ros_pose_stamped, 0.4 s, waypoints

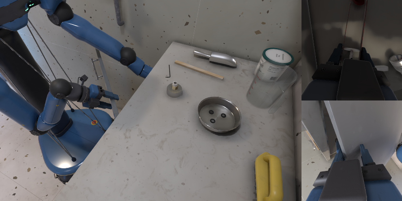R 452 27 842, 53 55 -65, -45 -47 -76, 51. L 773 313 552, 60 -21 -77, -33 -94 0, 58. Camera 841 -366 1460, -29 58 -76, 90 44 -1
right_pose: {position: {x: 0.4515, y: 0.0266, z: 0.8424}, orientation: {x: -0.841, y: 0.340, z: -0.159, w: 0.389}}
right_gripper: {position: 0.0511}
left_pose: {position: {x: 0.7729, y: 0.3133, z: 0.5515}, orientation: {x: 0.928, y: -0.157, z: 0.334, w: 0.055}}
left_gripper: {position: 0.0580}

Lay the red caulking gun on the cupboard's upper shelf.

right_pose: {position: {x: 0.4514, y: 0.0264, z: 0.8390}, orientation: {x: -0.839, y: 0.343, z: -0.161, w: 0.391}}
right_gripper: {position: 0.0484}
left_pose: {position: {x: 0.7662, y: 0.3160, z: 0.5418}, orientation: {x: 0.927, y: -0.154, z: 0.336, w: 0.055}}
left_gripper: {position: 0.0750}
